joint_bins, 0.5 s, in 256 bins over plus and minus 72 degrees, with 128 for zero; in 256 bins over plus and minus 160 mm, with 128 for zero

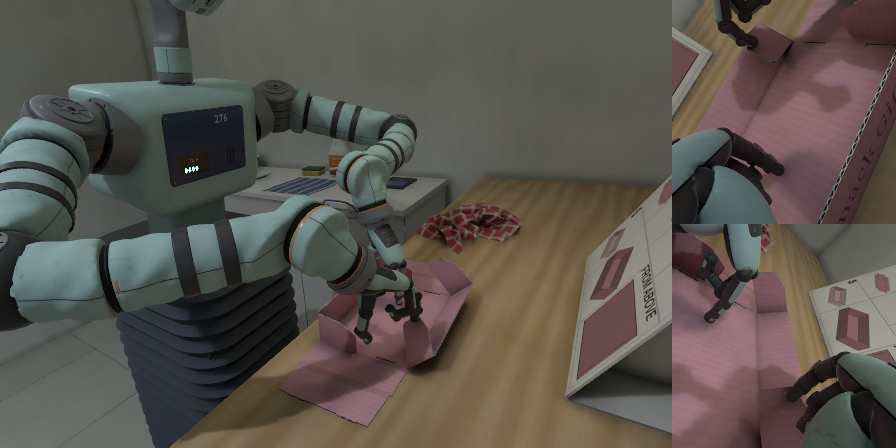R joints 61 50 -56 97 89 -58 11, 535 -89 52, 4 6 -100, 52 85 7, 42, tips 13 2 100, 13 77 100, 6 37 63. L joints 72 42 -73 110 79 -93 96, 446 52 24, -24 9 -97, -92 28 26, 54, tips 16 7 102, 13 -83 105, 5 -37 63. Torso joints 230. Base. Camera 746 -498 376, -54 77 -34, 83 55 -8

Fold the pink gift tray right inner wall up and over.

132 136 129 143 122 121 154 136 128 128 128 128 128 128 128 128 128 128 128 128 128 128 128 128 124 129 129 128 128 128 128 128 128 128 128 128 128 128
